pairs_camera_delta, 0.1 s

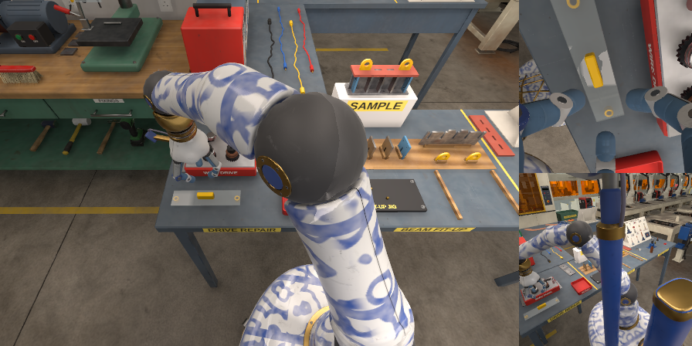R -153 -4 658, 4 54 84, 70 -61 36, 40, tips 0 -28 146, 24 14 147, -24 14 146. Base. Camera 1521, 0 -59 -81

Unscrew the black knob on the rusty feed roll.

position x=+15 y=-28 z=+6 rotation rx=-2.5 ry=+13.0 rz=+22.7 grip=+1 index index_x=+0 index_y=+0 index_z=+0 middle middle_x=+0 middle_y=+0 middle_z=+0 | base forward=+0 left=+0 turn_left=+0.0
